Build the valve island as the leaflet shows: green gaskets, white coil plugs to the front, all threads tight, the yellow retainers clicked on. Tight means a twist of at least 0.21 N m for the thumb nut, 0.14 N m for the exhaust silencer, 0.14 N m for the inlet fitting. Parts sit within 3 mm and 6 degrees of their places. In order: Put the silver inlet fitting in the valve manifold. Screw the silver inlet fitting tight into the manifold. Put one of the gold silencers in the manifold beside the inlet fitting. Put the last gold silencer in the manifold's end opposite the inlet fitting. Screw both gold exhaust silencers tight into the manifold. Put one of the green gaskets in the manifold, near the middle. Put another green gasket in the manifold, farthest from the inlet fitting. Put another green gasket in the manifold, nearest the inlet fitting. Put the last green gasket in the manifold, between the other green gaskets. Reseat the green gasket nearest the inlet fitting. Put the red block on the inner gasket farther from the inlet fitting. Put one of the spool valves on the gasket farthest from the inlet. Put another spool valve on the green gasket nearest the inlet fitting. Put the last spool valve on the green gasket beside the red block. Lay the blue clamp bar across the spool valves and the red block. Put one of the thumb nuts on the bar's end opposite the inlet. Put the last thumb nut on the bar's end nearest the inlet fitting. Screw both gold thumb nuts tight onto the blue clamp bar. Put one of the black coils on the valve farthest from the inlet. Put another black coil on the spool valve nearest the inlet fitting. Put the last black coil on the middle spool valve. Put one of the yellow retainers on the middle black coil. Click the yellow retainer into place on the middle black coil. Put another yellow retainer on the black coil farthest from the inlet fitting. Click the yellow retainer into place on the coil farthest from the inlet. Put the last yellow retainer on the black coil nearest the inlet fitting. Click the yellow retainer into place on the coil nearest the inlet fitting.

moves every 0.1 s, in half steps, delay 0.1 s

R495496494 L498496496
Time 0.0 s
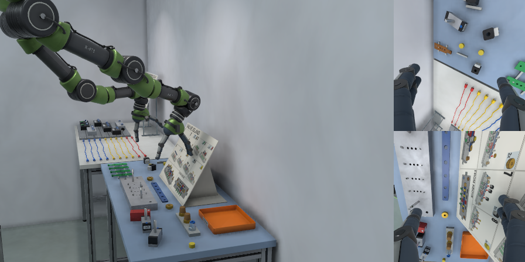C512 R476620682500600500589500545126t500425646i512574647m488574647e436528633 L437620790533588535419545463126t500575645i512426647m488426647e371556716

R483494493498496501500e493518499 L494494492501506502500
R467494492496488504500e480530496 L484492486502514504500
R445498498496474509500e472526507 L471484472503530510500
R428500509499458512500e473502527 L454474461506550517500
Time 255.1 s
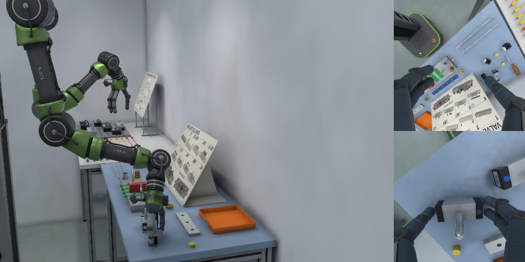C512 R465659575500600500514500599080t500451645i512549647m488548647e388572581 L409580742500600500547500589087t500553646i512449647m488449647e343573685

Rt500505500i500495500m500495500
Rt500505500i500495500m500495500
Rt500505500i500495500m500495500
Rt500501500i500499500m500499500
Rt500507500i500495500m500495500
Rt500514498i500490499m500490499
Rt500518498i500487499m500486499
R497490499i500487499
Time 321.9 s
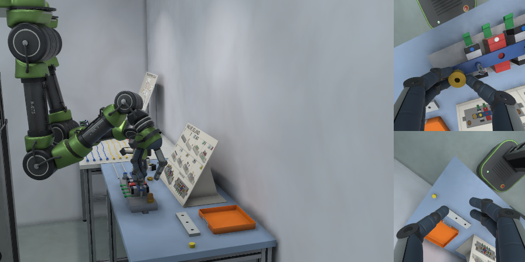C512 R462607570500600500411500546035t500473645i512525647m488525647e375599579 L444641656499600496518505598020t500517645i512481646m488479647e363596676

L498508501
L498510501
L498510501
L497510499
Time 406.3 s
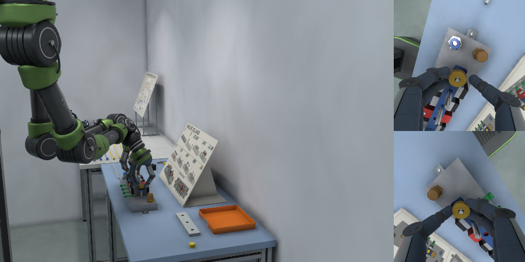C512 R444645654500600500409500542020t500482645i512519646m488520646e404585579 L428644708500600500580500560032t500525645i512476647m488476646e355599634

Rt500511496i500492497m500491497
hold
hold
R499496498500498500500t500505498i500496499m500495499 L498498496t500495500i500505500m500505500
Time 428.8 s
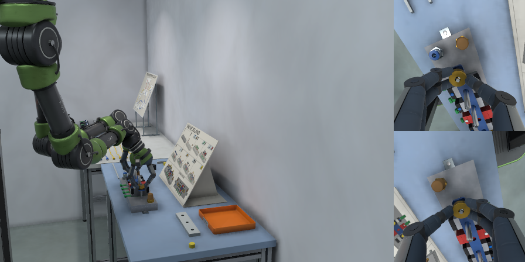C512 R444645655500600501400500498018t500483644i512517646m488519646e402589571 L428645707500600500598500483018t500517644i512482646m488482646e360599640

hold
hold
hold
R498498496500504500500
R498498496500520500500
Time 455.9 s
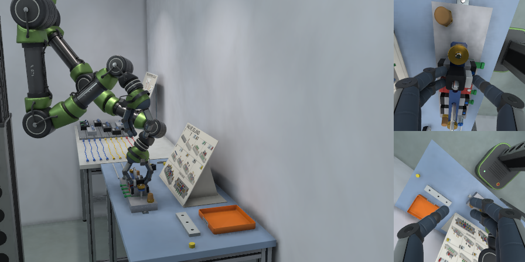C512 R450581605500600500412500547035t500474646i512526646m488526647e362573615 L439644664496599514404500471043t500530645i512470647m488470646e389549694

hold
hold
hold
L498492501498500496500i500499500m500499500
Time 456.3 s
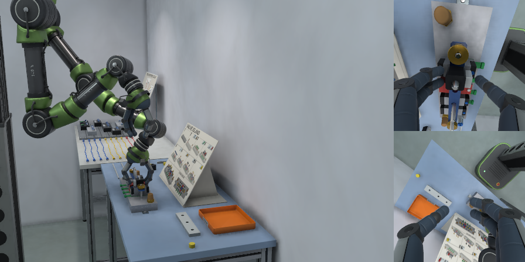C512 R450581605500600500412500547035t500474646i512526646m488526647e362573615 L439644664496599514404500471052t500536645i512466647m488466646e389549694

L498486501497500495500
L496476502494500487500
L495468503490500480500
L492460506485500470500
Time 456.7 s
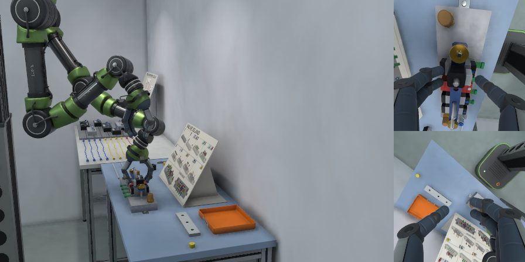C512 R450581605500600500412500547035t500474646i512526646m488526647e362573615 L439641664502599510405505471053t500536645i512466646m488466646e381555698

L491450509482502464500
L493442521482510455500
L494436537484522450500
L493442566495540449500
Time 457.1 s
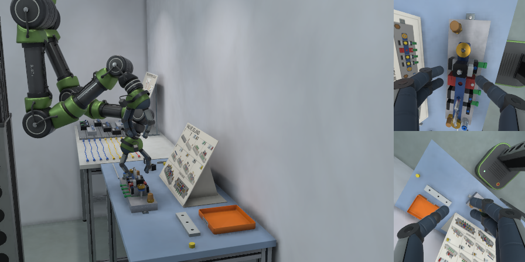C512 R450581605500600500412500547035t500474646i512526646m488526647e362573615 L439631667526596499407525474053t500536645i512465646m488466646e362567707

L492454596510558453500
L494472623530572461500
L494488641548582471500
L498496653560588486500
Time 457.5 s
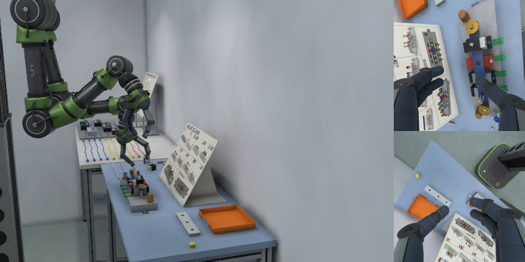C512 R450581605500600500412500547035t500474646i512526646m488526647e363573615 L439625686548587494414548514053t500536645i512465646m488465646e346571715

L498498657568590497500
L501498658570590510500
L498500657568592520500
L501500658563594529500
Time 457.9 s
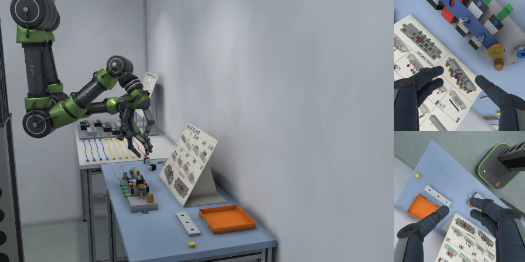C512 R450581605500600500412500547035t500474646i512526646m488526647e363573615 L440625713545589502438530572053t500536645i512465646m488466646e341572718

L501504658556596537500
L500514661547598541500
L501528663538600544500
L500546661526602543500
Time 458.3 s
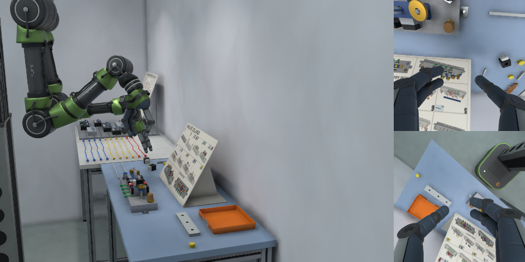C512 R450581605500600500412500547035t500474646i512526646m488526647e363573615 L441627740527596507488497599053t500536645i512465646m488466646e341572720

L501562658518602540500
L500574648509596536500
L501582631503584528500
L500580603498566519500
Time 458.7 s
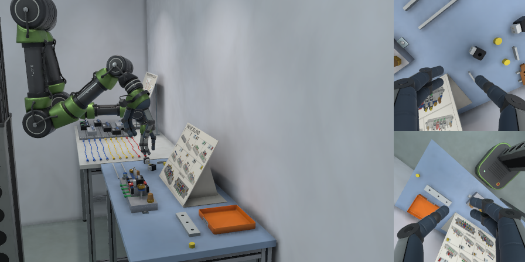C512 R450581605500600500412500547035t500474646i512526646m488526647e363573615 L441639766506600503546495589053t500536645i512465646m488465646e347571725

L501570573497548513500
L499552543497528508500
L499536521497514504500
L496520506
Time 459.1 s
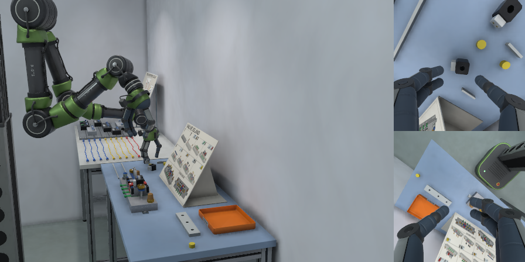C512 R450581606500600500412500547035t500474646i512526646m488526647e362573615 L441650775500600500564500577053t500536645i512465646m488466646e353570730

L498508501500502500500
hold
hold
hold
hold
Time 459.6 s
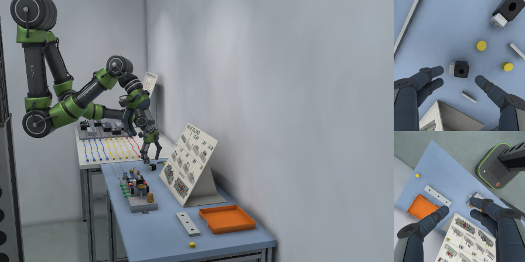C512 R450581606500600500412500547035t500474646i512526646m488526647e362573615 L441651776500600500565500576053t500536645i512465646m488466646e354570730

hold
L499500498
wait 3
L497508499
L497520499
L497534499
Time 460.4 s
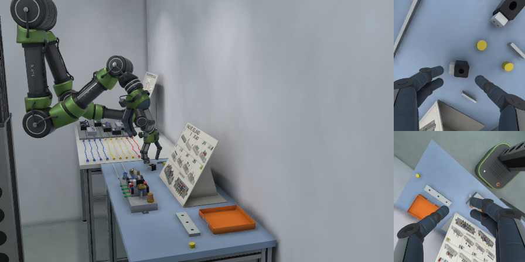C512 R450581606500600500412500547035t500474646i512526646m488526647e362573615 L441652775500600500565500576053t500536645i512465646m488466646e354569730

L497542499
L497542499
L498534501
L497520499
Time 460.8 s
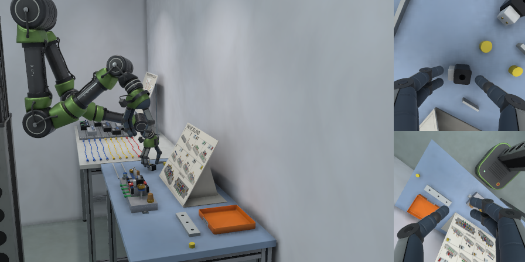C512 R450581606500600500412500547035t500474646i512526646m488526647e362573615 L441659775499600500565501576053t500536645i512465646m488466646e357569731

hold
hold
L497498499502500499500
hold
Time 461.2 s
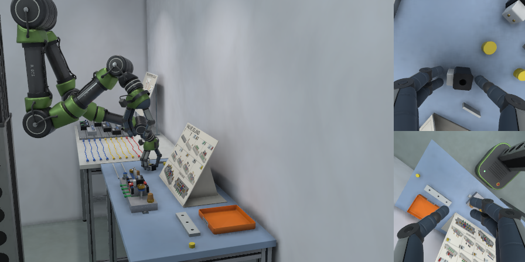C512 R450581606500600500412500547035t500474646i512526646m488526647e362573615 L441661775500600500565500576053t500536645i512465646m488466646e357568732

hold
L500498500
Lt500496500i500504500m500504500
Lt500495500i500505500
Lm500505500
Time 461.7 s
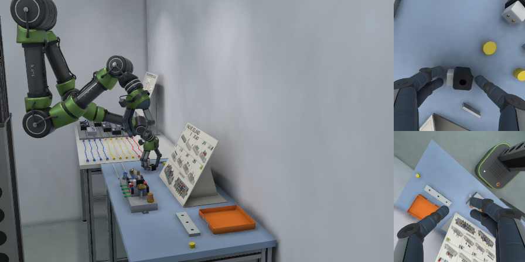C512 R450581606500600500412500547035t500474646i512526646m488526647e362573615 L441661775500600500565500576050t500534645i512467647m488467646e357568732

Lt500495500i500505500m500504500
Lt500496500i500505500m500504500
Lt500495500i500505500m500504500
Lt500496500i500505500m500504500
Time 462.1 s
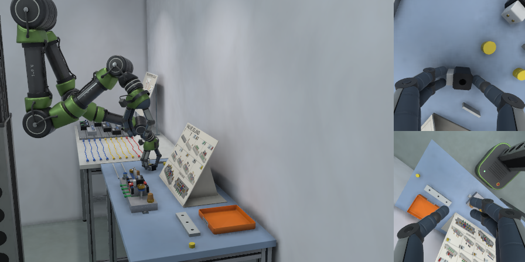C512 R450581606500600500412500547035t500474646i512526646m488526647e362573615 L441661775500600500565500576040t500529645i512472647m488472646e357568732

Lt500501500i500499500m500501500
Lt500495499i500505499m500504500
Lt500488496i500509497m500508498
Lt500483495i500513497m500512497
L497490499i500513497
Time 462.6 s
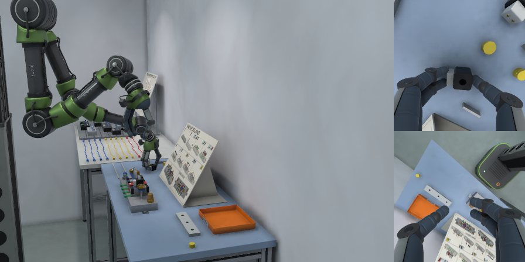C512 R450581606500600500412500547035t500474646i512526646m488526647e362573615 L441661775500600500565500576036t500527645i512474646m488473646e357568732

L497478499m500512497
L498456496
L496436491500502500500
L496414473500506500500i500514496
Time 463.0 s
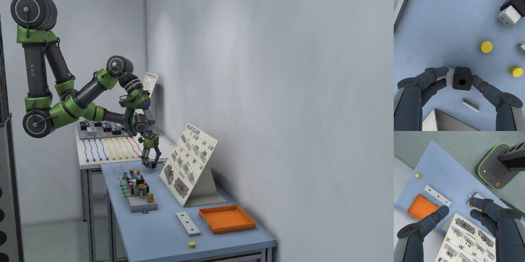C512 R450581606500600500412500547035t500474646i512526646m488526647e362573615 L441655775500600500565500576036t500526645i512474647m488473646e354569730

L491402451500510500500
L488398419500516500500
L484404392498522501500
L481422367498528501500
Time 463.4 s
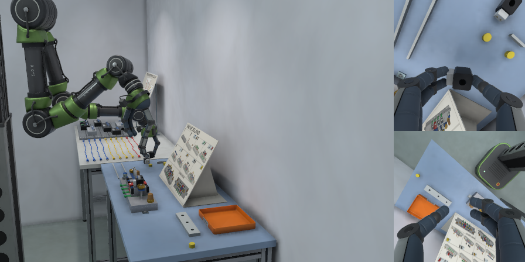C512 R450581606500600500412500547035t500474646i512526646m488526647e362573615 L439638763501600501571499571036t500526645i512474647m488473646e344572725

L478442352498530501500
L478466343498532501500
L479482341498532501500
L479494341498532501500
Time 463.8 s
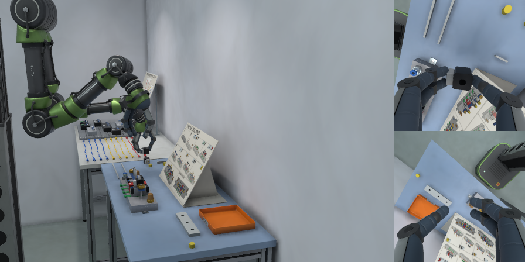C512 R450581605500600500412500547035t500474646i512526646m488526647e363573615 L435630737500600501583499556036t500526645i512474647m488473646e334573721

L478500343498532501500
L479500350497532499500
L479502359497530499500
L483500381497526499500
